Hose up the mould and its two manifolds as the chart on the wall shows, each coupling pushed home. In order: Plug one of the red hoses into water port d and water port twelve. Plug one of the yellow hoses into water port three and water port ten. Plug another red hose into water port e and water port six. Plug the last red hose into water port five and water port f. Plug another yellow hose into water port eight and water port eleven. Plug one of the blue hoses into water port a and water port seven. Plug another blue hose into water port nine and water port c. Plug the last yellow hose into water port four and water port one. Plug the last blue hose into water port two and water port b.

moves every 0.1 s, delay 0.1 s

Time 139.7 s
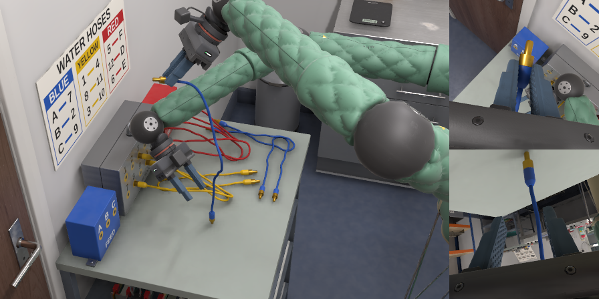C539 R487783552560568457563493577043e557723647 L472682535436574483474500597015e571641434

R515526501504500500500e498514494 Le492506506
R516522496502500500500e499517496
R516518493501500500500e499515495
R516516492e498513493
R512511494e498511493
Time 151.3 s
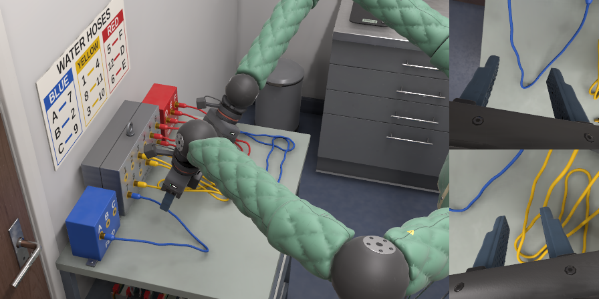C539 R492770575454583468451506587037e589676687 L475751516469594516533495594056e564683404

R560516523505466498500e524534541 L562471498501504493500e518497483
R558522523505467499503e522537536 L562471498501504493506e518497484
R553528520505470499500e517536528 L562472498500504493500e516498486
R547533516504473499500e511534521 L562471497500504493506e517497486
R536532509503479500500e503528512 L562471497501504493500e517497487
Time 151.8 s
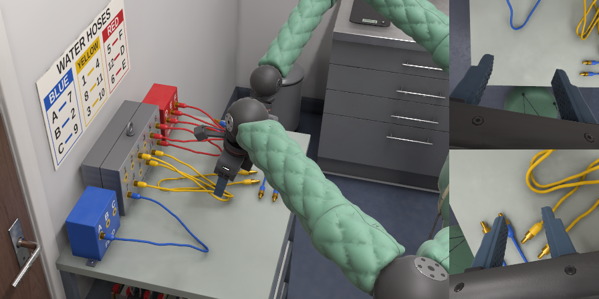C539 R522779587479587456410501544040e604690708 L507736515481596519539489592068e577681392

R524528504502486500500e497522504 L560472498501504493505e515497489
R513521500502492500500 L556474497500504494500e513497491
R504513497 L547477498500504495500e510498494
R501506498 L535483499500503496500e506498497
L522490500500502497500
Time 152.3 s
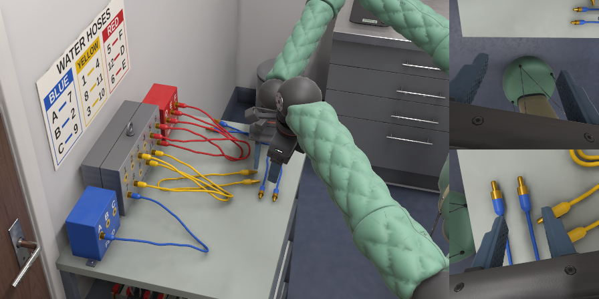C539 R533792588490589455402500522040e605698711 L537722513492597521544484588079e587680384

L512494501500501498500
hold
hold
hold
hold
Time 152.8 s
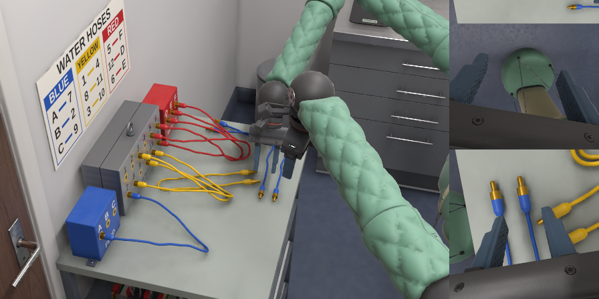C539 R533793588490589455402500522040e604698711 L543720512495598521545483588079e589680383

hold
R500507496499500500495
R499516491499499500488
R498524488499499500500
R497526486499499501500e481516488
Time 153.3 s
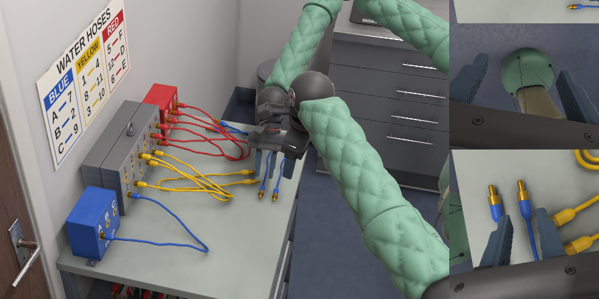C539 R533796586490589455402500521028e602701710 L543720512495598521545483588079e589680383

R499521489e484512489
R500512494e489509492 L502498501
R501505497e493507495
Re495505496
hold
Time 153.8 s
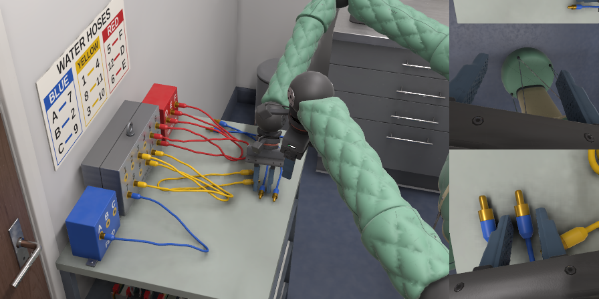C539 R532806581490588454402500521028e596705706 L543720512495598521545483588079e589680383

R501498501500500500472
hold
hold
hold
hold
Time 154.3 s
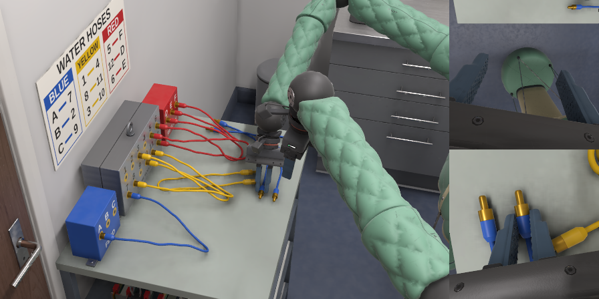C539 R531806581490588454402500520015e596705705 L542720512495598521545483588079e589680383

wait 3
R501496498
R500491495
R499484489
R498478483
R496470476e486487483
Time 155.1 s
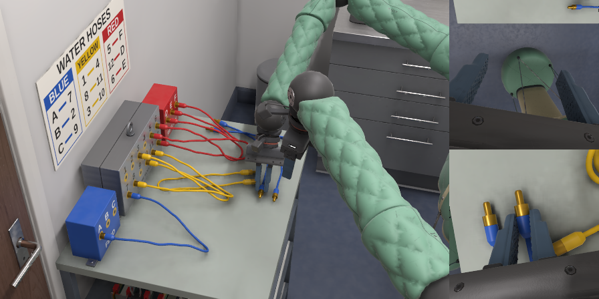C539 R531804580490588454402500521014e595703704 L542720512495598521545483588079e589680383

R495464473499501500500e486483481
R494456480499504500500e494481489
R494448492498508501500e504476496
R493440509496515502500e518471507
R491434523495522502500e530468516
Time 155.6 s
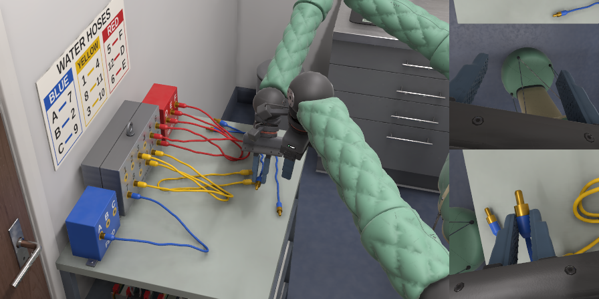C539 R527783568487588454404500526014e593691698 L542720512495598522545483588079e589680383

R490433531495525502500e535468518
R489432533495527503500e536467515 L501499502
R489431531495526503500e535467511 L499502504499498498500
R489431529496524503500e533469508 L498507510497497496503
R490431529497523504500e530471504 L496513520495495493500
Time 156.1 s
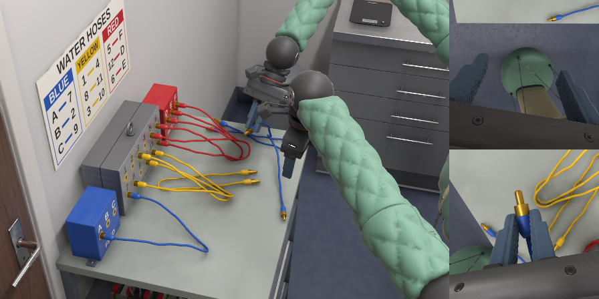C539 R522751581465583456422500563014e613672707 L543720513495598521545483588079e588679384

R490428529497523504500e529471502 L493519529494492490500
R492429527497521504500e525472498 L492523537493489487500
R493427526498519504500e523472495 L491527542493487485500
R495429523499517503500e519474492 L491528543494487484500
R496429518499515503500e515476490 L491528542494487484503
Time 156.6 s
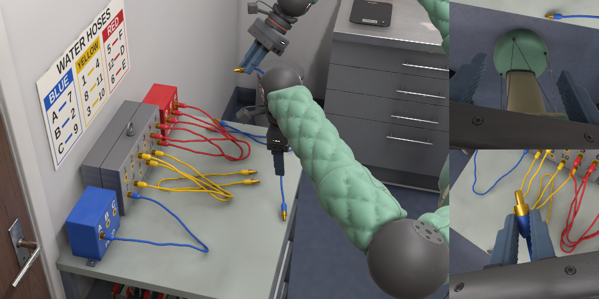C539 R517713596444577470454500589014e631655708 L539730527511599511528486595082e571670404

R497428513499511503500e511478489 L491528543495487483500
R498430509500507502500e507480488 L491527544497486483500
R500433505e502483487 L491528545498486483500
R501438501e499485487 L491527545499486483500
R502447499e496488488 L490527545500486482500
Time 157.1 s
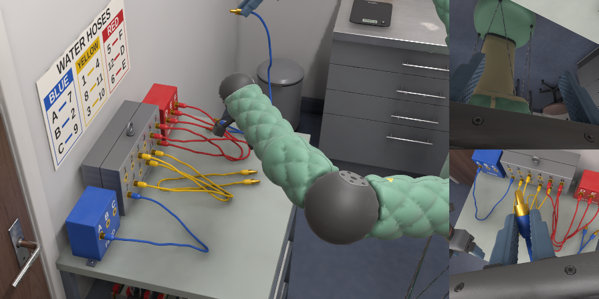C539 R514673605436574482473500596014e639643703 L533747553542590509497491600085e551672431

R502460499e495492490 L490527546501486482503
R501485499500501500500e493499495 L490526545502486483500
R501506499e492504499 L489525546503485483500
R501526498e491509504 L489525546504485483500
R501538499e491513507 L489526546505485483500
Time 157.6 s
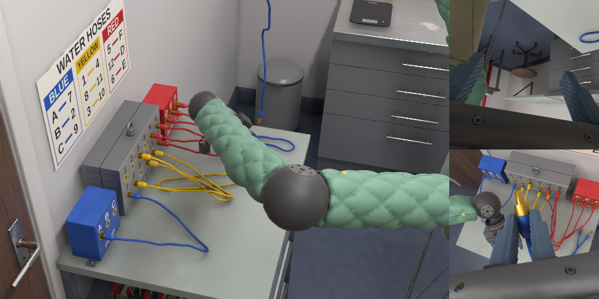C539 R514659605436575483474500597014e640639700 L527762578565572524469496595088e537688451

R502542499e490514507 L489522541506486485500
R502539498e489513506 L490519535506487487503
R502529498e489510504 L493511524504491491500
R502520498e490508502 L497506514503494494500
R503510498 L499501506
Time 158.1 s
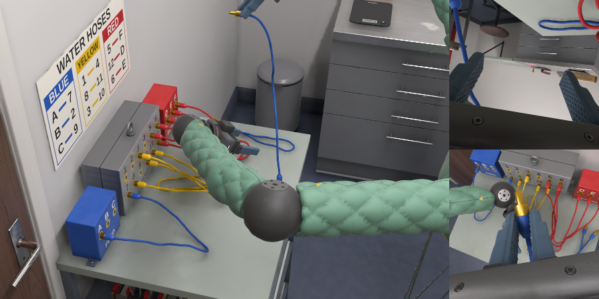C539 R514679605435574483474500597014e639644704 L521774599574551545448501585091e530708463

R502502498
hold
hold
hold
hold
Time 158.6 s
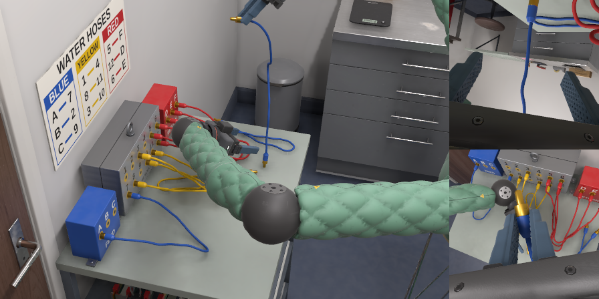C539 R515682605436574483474500597014e639645705 L521775600574549547446500584091e529710463

hold
hold
hold
hold
R501498496 L500499497
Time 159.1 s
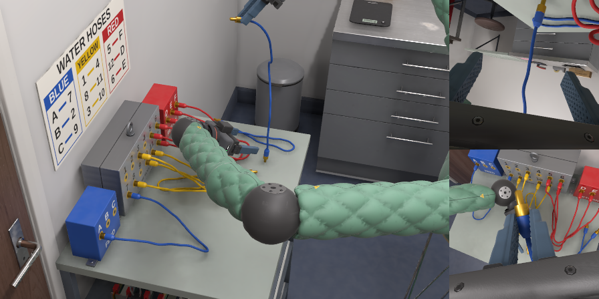C539 R514682605436574483474500597014e639645705 L520775600574549547446500584091e529710463

L500499496
hold
R502498498
hold
hold
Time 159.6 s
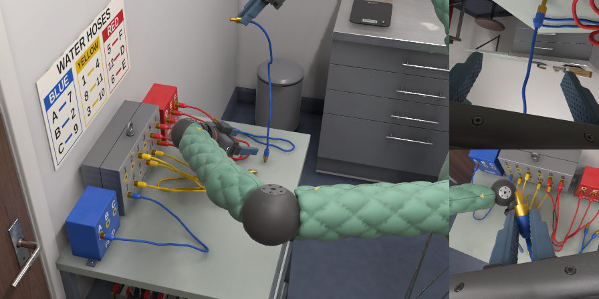C539 R514682604436574483474500597014e638645704 L520775600574549547446500584091e529710463

hold
R501499498 L503503501501499501492
L507510505501498501472
L512520510502496502500
L515527514503495504460e497518507
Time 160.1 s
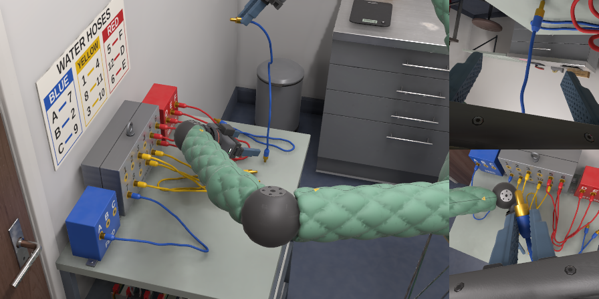C539 R514682604436574483474500597014e638645704 L522778601572549549444499583080e529711463

L517531516503494504475e497519508
L518529517503495504490e497519510
L519524516502496502500
L519518516501498501500
L518515515
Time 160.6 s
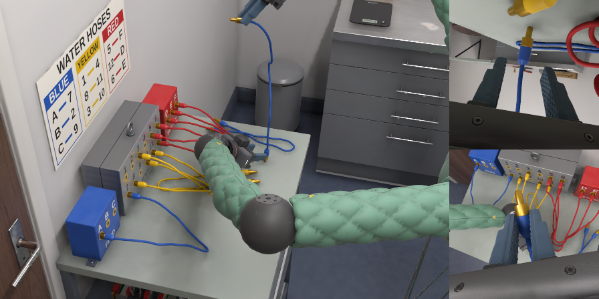C539 R514682604436574483474500597014e638645704 L531794611565550557437492578041e528719465

L517513514
L513508510
L509504506
hold
hold
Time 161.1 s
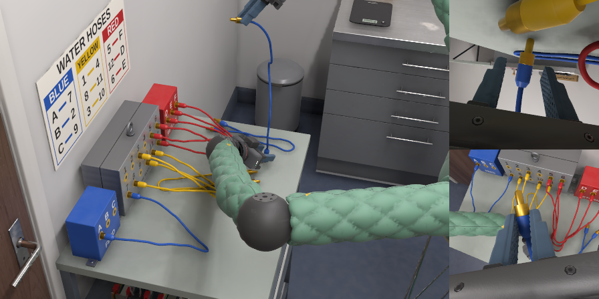C539 R514682604436574483474500597014e638645704 L538800617565550557437492578041e527723470

L500498499500499500460
hold
hold
hold
hold
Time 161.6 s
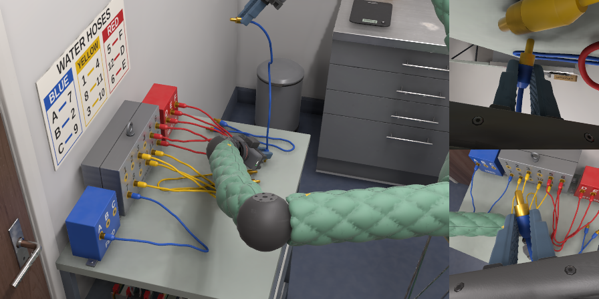C539 R514682604436574483474500597014e638645704 L538799617564550558437492577015e527723470

hold
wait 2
L501492498499501502500e499494508
L501483498498502503500e500483507
Re493503499 L501469498496504505500e500470510
L501459497494505507500e502459513
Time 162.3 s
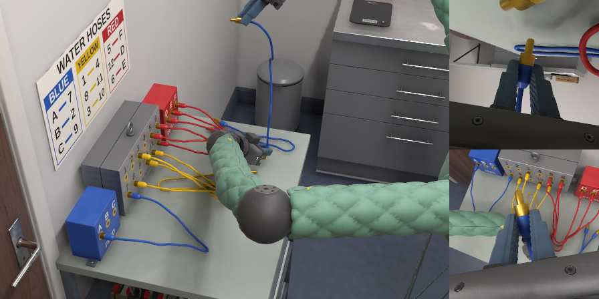C539 R514682604436575483474500597014e638645704 L538795616564554556438492578015e527718471

L498448495492507510500e505446514
L496449490491508512500e508447514
L486454482491509513500e511448510
R500499498 L477465472491509514500
R499506497500501500500 L466477463490510516500
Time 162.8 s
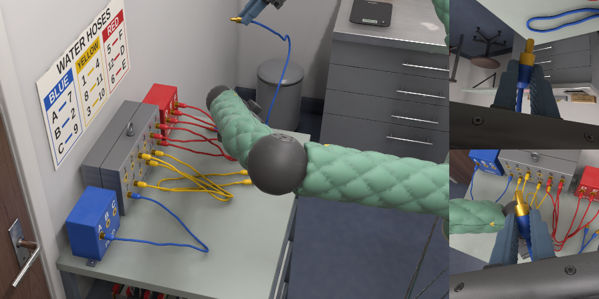C539 R515682604436574483474500597014e638645704 L533771611557573538452493587015e532689475

R497515496500502499500 L458487455490511518500e511470499
R494529496501504498500 L454495451491512519500e510475497
R491541496501506498500 L452498449492512520500e509480494
R488552494501508497500e471504487 L452502449492512521500e508485493
R487561494501509496500e465506484 L451504449493513522500e507488491
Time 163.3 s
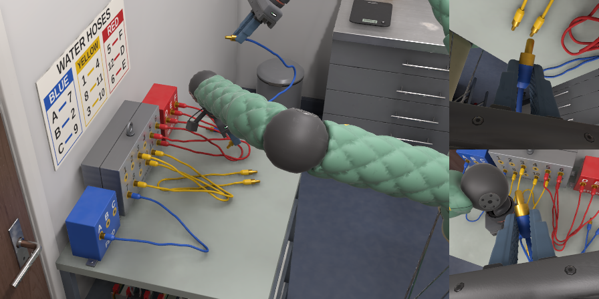C539 R511697603437576488481500598014e634645702 L510766587534593515472495596015e539671470

R486564494501509496500e462509483 L451506450494513522500e501503482
R486563493500508496500e459512481 L452508452495512521500e499513476
R482561490500508496500e455514477 L451512452497512521500e497522470
R479558489500509497500e452517474 L451513453498512522500e498523469
R474555486500508497500e449520471 L453515454499512521500e499526468
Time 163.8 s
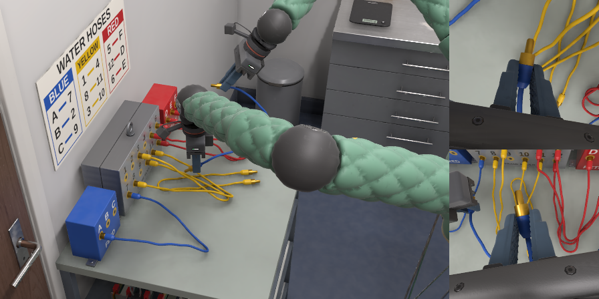C539 R503728600441581497496501600014e616648693 L486770564501600503495497600015e542670457

R470554483500508497500e446524466 L454517455500512521500e498532464
R467552482500507497500e446527463 L455520458501512520500e499534467
R466551481500507497500e448531463 L456522463501511519500e497542469
R465550481500507497500e449536462 L460521474501509517500e495542478
R465549482500507497500e453538462 L466522484502507513500e493533492
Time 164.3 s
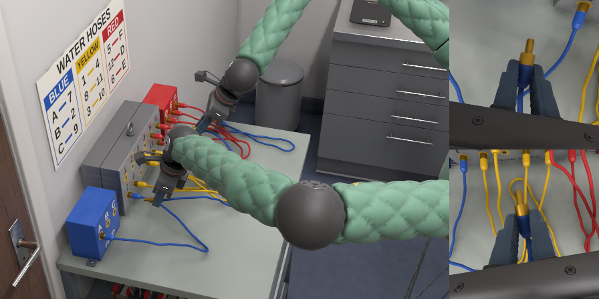C539 R484761590447585506512500599014e591659676 L458781540464593507518499598015e543684437

R466549484499507497500e456541462 L472520495502506509500e491525504
R467545487499507498500e461545467 L479517503501504506500
R469540491499505499500e466557481 L487512505
R471535496499504499500e471557486 L493508503500501502500
R476526502 L497502502
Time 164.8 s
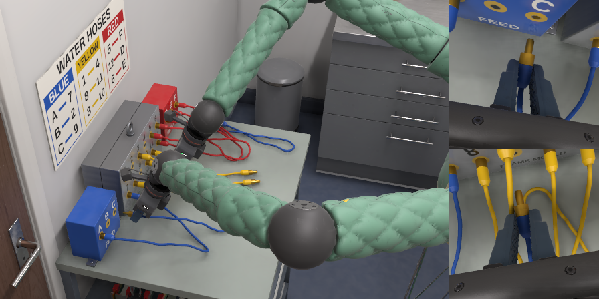C539 R465786583453588511523500597014e571679661 L446790538453588512525500597015e541693436

R482517503500502500500
R488511503
R492506502
R496503503
hold
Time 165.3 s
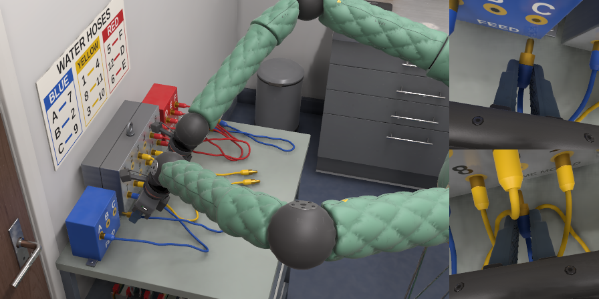C539 R457794583454588512526500597014e566690657 L445790538453587513526500597015e540694436

hold
hold
hold
R501498500
L502498501
L502498502
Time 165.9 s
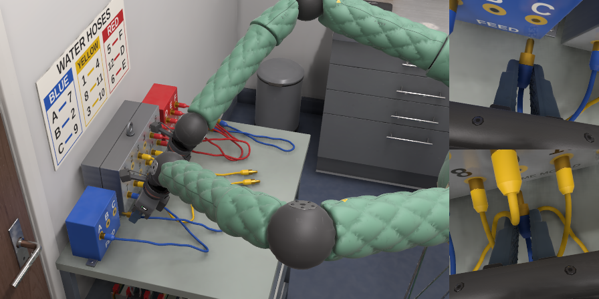C539 R457795584454588512526500597014e565690657 L445791539453587512526500597015e540694436

hold
L501498502
hold
hold
R496499502 L497498501
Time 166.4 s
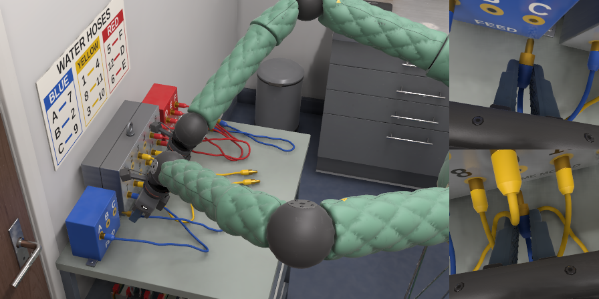C539 R457795584454588512526500597014e565690657 L445790539453587512526500597015e540694436

R492499504 L492498503
R489499505e493513491 L489499504
R488499505e492513489 L489499505
R490499504 L491498504
R493499504500500500500 L494497503
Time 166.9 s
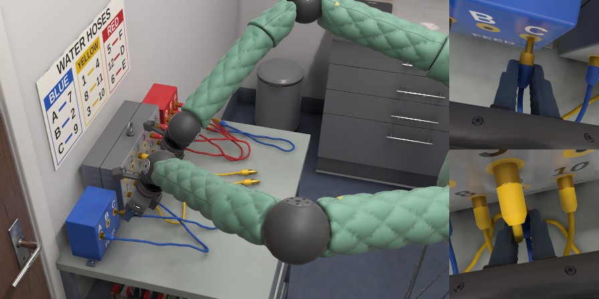C539 R452795585454588512526500597014e565692656 L440791541453587512526500597015e539695439

R494498503 L497497502501501501500
hold
hold
R498499502 L499498502
R502499501
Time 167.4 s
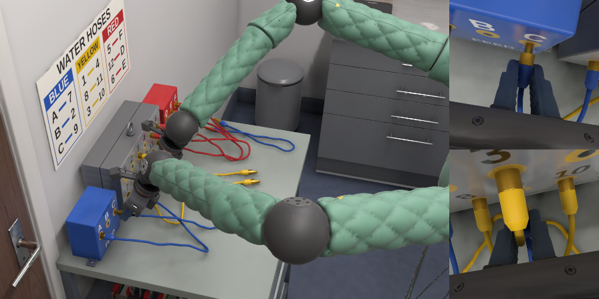C539 R452795585455589512526500597014e564693655 L439791541453587513526500597015e538696440

R506498500
R509498499
R507498500
hold
hold
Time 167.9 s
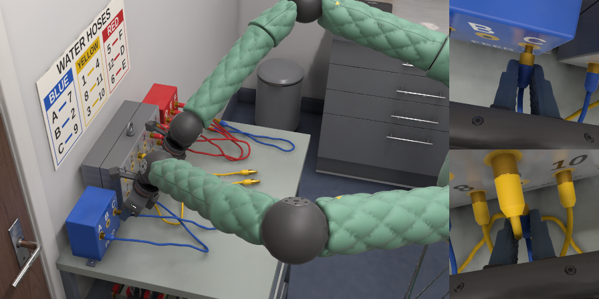C539 R454795585454588512526500597014e565692656 L438791541452587513526500597015e538696440

hold
R499500502
R495500503
R492500503
R492499503e493512490
R495499503e493511490
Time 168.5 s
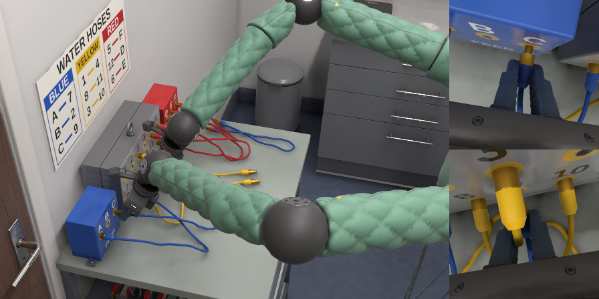C539 R451795585454588512526500597014e564693656 L438791541452587513526500597015e538696440

R496500502500500500500e494512492
R499500501
hold
R499500501
R496500501 L498497502
R492500502 L495497503
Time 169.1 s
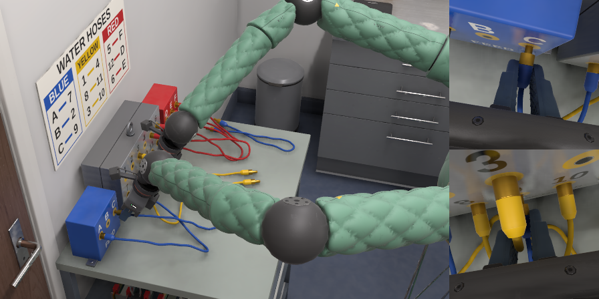C539 R451795586454588513526500597014e564693655 L438791541452587513526500597015e538696440

R489500503 L491498504
R489500503 L489498505
R486500504 L488498505
R485500504 L488498505
R488500503 L488498504
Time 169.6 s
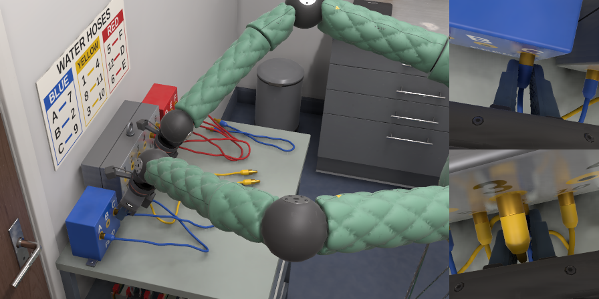C539 R448795587456589513526499596015e563696654 L436791541454588512526500597015e537698443

hold
hold
R496499501500500501500e498502495 L496498502500500501500
R503499499e499499497 L503498500
R504498499500500501500e499501498 L505498500
